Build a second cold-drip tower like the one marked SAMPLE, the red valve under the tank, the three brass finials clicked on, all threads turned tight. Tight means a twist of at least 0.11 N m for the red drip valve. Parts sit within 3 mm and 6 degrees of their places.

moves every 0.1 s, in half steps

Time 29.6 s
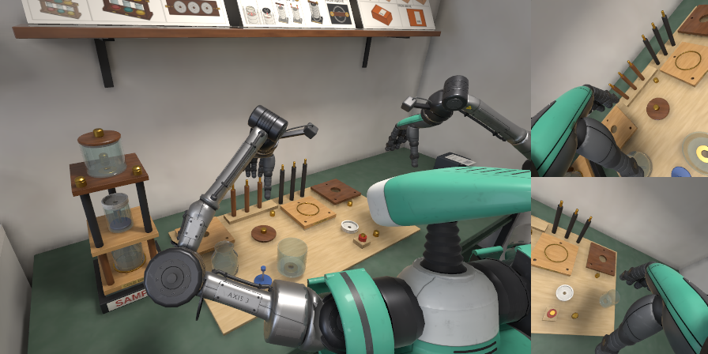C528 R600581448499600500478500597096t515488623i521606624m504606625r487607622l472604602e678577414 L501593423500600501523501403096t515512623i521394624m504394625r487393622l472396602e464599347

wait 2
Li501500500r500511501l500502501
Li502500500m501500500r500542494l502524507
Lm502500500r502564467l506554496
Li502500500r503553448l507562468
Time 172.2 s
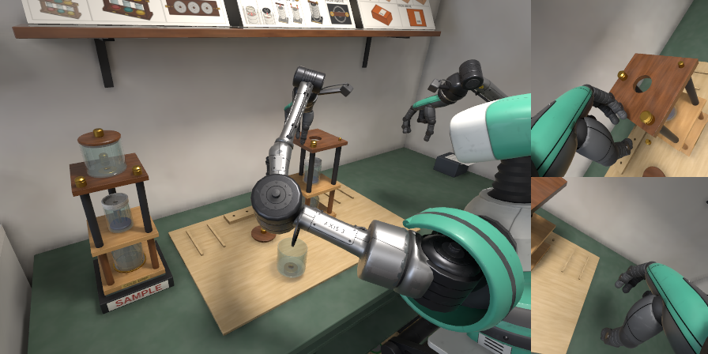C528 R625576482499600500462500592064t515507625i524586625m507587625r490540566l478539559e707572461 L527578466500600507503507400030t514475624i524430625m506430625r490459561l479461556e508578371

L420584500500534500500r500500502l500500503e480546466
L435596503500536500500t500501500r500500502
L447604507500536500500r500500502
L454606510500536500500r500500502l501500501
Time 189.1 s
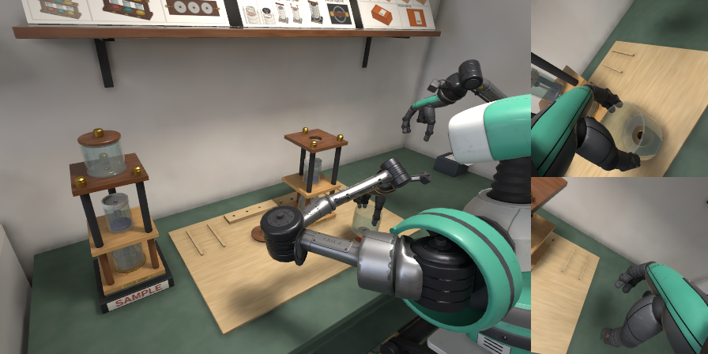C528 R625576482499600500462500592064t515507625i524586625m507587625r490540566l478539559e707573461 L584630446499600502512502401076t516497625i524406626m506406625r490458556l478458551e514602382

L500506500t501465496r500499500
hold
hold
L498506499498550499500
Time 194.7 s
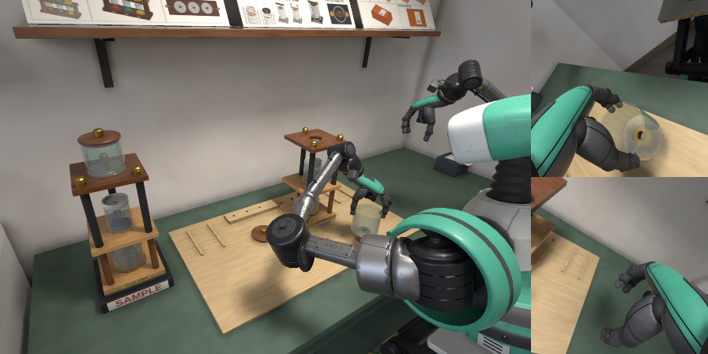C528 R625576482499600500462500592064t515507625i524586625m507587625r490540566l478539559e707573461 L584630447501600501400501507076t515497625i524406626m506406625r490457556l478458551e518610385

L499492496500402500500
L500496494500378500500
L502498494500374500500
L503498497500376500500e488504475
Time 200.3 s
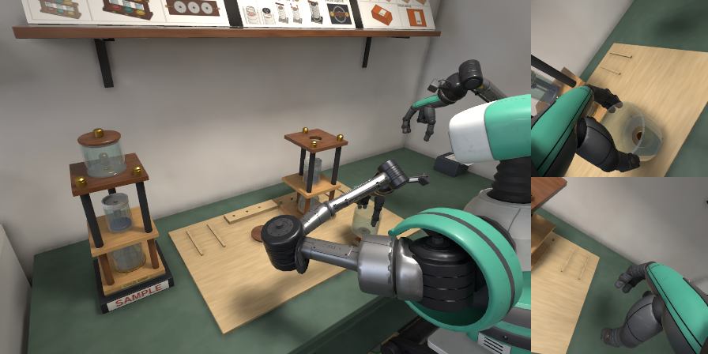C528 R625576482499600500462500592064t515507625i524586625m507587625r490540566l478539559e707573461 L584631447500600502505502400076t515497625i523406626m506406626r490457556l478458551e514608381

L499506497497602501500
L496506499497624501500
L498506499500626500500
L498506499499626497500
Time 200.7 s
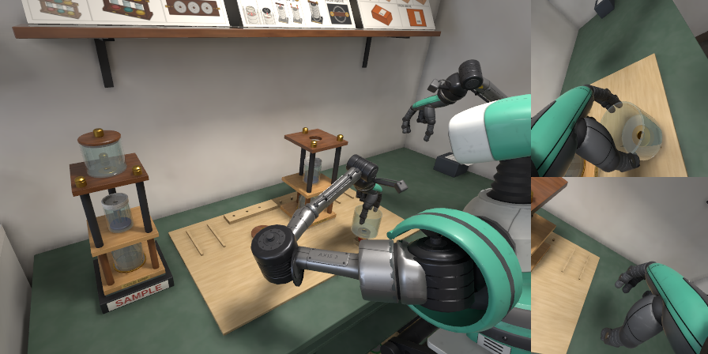C528 R625576482499600500462500592064t515507625i524586625m507587625r490540566l478539559e707573461 L584631446499600502431501428076t515497625i523406626m506406626r490457556l478458551e510608372

L497506501499626497500
L497506501498628499500
L499504502498622499500
L500496500498582499500
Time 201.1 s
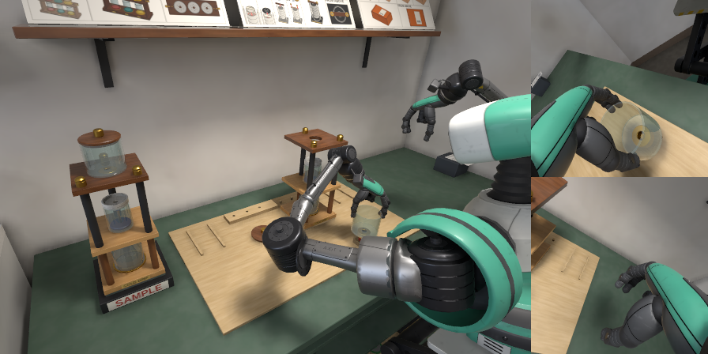C528 R625576482499600500462500592064t515507625i524586625m507587625r490540566l478539559e707573461 L584631447501600501400501502076t515497625i523406626m506406626r490457556l478458551e516610382

L500490500500528500500
L501490498500458500500e478492473
L501492496500406500500
L499496496500378500500
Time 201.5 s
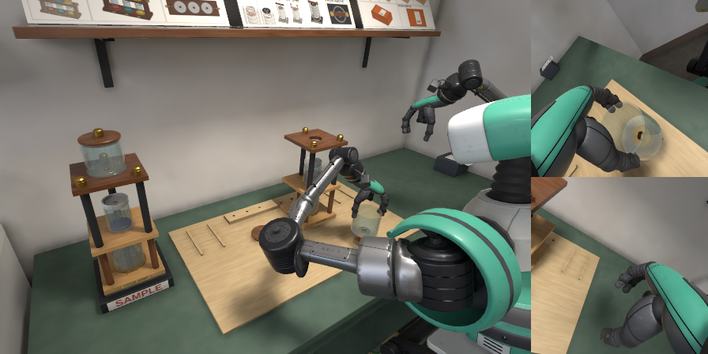C528 R624576482499600500462500592064t515507625i524586625m507587625r490540566l478539559e707573461 L584630447501600501405501468076t515497625i523406626m506406626r490457556l478458551e514609380

L501496496500374500500
L503496497500378500500e485502469
L503496499502380501500
L503496499502378501500
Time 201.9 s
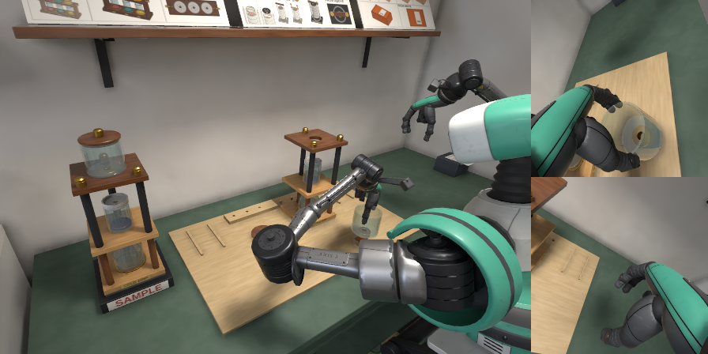C528 R625576482499600500462500592064t515507625i524586625m507587625r490540566l478539559e707572461 L584630446500600501460501408076t515497625i523406626m506406626r490457556l478458551e510608373

L503496499502376501500
L503502499502406501500
L502508501
L500510500499522502500
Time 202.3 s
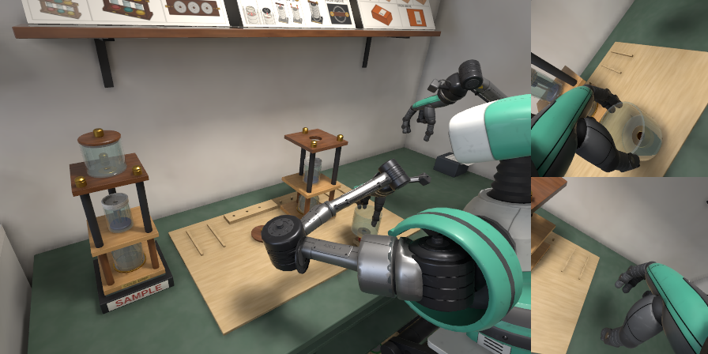C528 R625576482499600500462500592064t515507625i524586625m507587625r490540566l478539559e707572461 L584631447500600502510502401076t515497625i523406626m506406626r490457556l478458551e515608381

L498506499497582501500
L496506499497616501500
L496506499498626499500
L498506499499626497500
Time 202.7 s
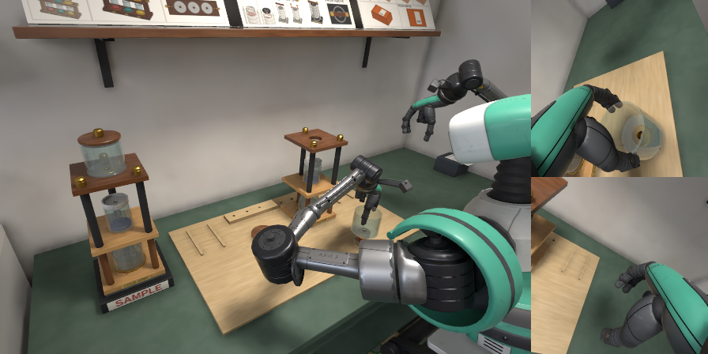C528 R625576482499600500462500592064t515507625i524586625m507587625r490540566l478539559e707572461 L584631446499600502439501421076t515497625i523406626m506406626r490457556l478458551e510608373

L497506501499626497500
L497506501498626499500
L497506501498628499500t501465496
L500500500498604499500
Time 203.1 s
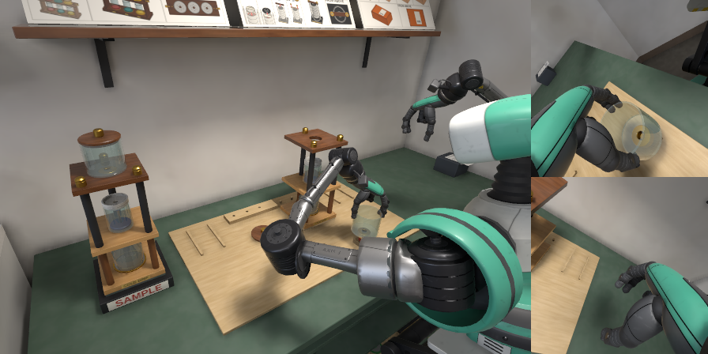C528 R625576482499600500462499592064t515507625i524586625m507587625r490540566l478539559e707572461 L584631447501600501400501494076t515497625i523406626m506406626r490457556l478458551e515610380

L500492500498558499500
L500490500500494500500
L499490497500428500500
L499494496500388500500
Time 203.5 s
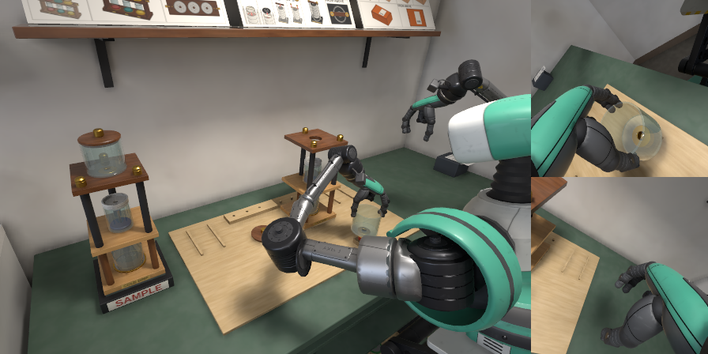C528 R625576482499600500462500592064t515507625i524586625m507587625r490540566l478539559e707573461 L584630447501600501403501478076t515497625i523406626m506406626r490457556l478458551e515610381

L501496496502376501500
L503496497502376501500e474496457
L503496499500376500500e493504485
L501496498500374500500
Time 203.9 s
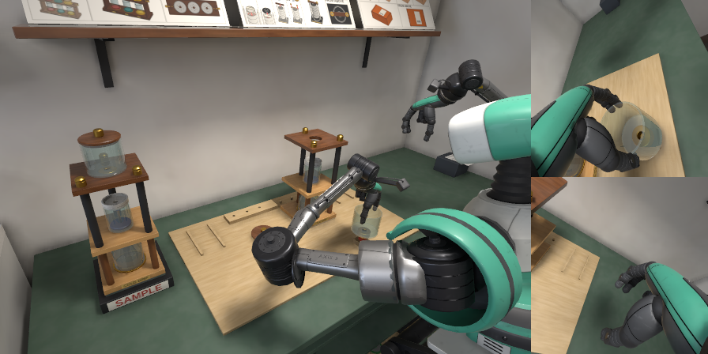C528 R625576482499600500462500592064t515507625i524586625m507587625r490540566l478539559e707573461 L584630446500600501443501418076t515497625i523406626m506406626r490457556l478458551e510610373

L503496499502372501500
L503498499502388501500
L503506499502434501500
L500510500499494502500
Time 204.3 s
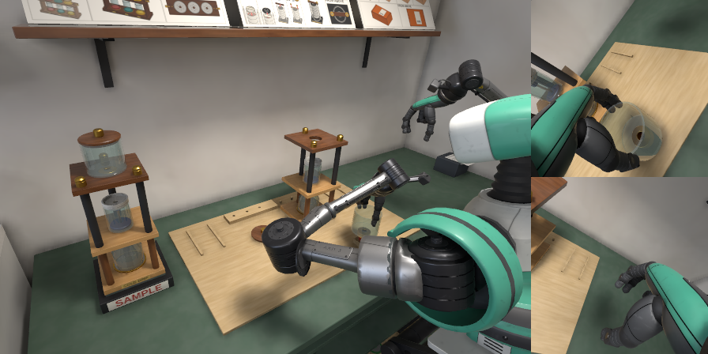C528 R625576482499600500462500592064t515507625i524586625m507587625r490540566l478539559e707572461 L584631446500600502511502401076t515497625i523406626m506406626r490457556l478458551e515610381

L500510500499562504500
L498506499499606502500
L496506499498624499500
L496506501498626499500
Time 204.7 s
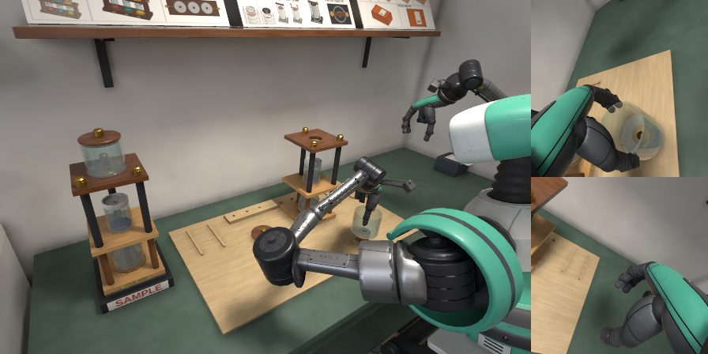C528 R625576482499600500462500592064t515507625i524586625m507587625r490540566l478539559e707572461 L584631446500600502446501416076t515497625i523406626m506406626r490457556l478458551e511610373

L497506501498626499500
L497506501499626497500
L497506501499628497500
L497504501498618499500
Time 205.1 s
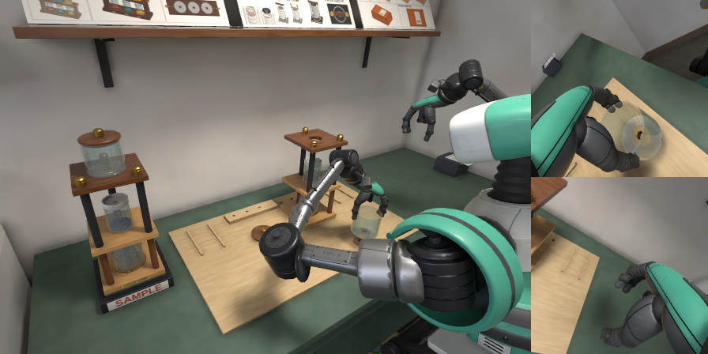C528 R625576482499600500462499592064t515507625i524586625m507587625r490540566l478539559e707572461 L584631447501600502401502486076t515497625i523406626m506406626r490457556l478458551e514611379

L499504502500578500500
hold
hold
hold
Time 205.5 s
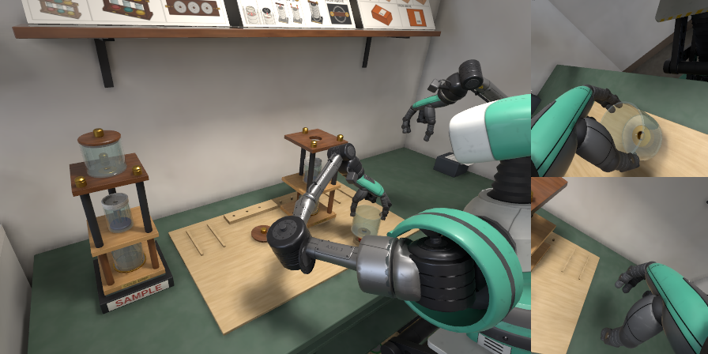C528 R625576482499600500462499592064t515507625i524586625m507587625r490540566l478539559e707572461 L584631447502600502400501508076t515497625i523406626m506406626r490457556l478458551e518611385

L500502500
L500496500
L498490499498494499500
L498490499500452500500e474494470
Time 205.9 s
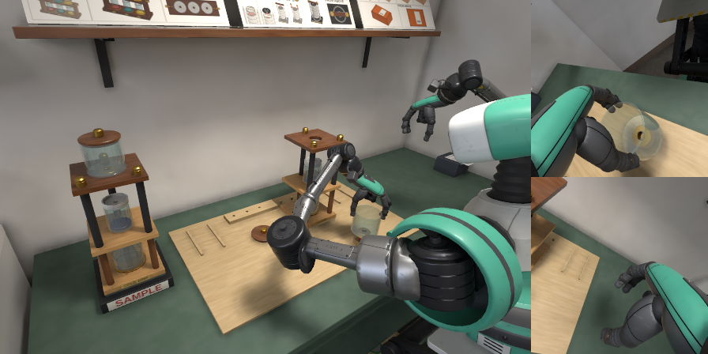C528 R625576482499600500462500592064t515507625i524586625m507587625r490540566l478539559e707573461 L584631447502600501400502505076t515497625i523406626m506406626r490457556l478458551e518611385

L501492498499406502500e455492440
L501496496502378501500
L501496496502374501500
L501496496502376501500
